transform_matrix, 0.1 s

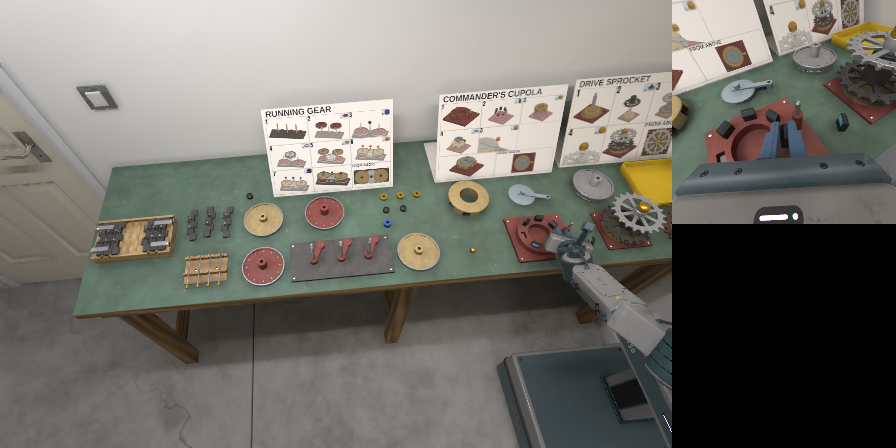R 273 -400 66, -36 -76 -54, -90 43 0, 11. Base. Camera 988 168 1127, -2 -53 -84, -100 9 -3
matrix: -0.231 -0.903 -0.362 0.273 -0.492 0.430 -0.757 -0.400 0.840 0.004 -0.543 0.066; gripper: 0.011
base: 0.000 0.000 0.000

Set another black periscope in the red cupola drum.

matrix: -0.232 -0.903 -0.362 0.273 -0.492 0.429 -0.757 -0.400 0.839 0.003 -0.544 0.063; gripper: 0.000
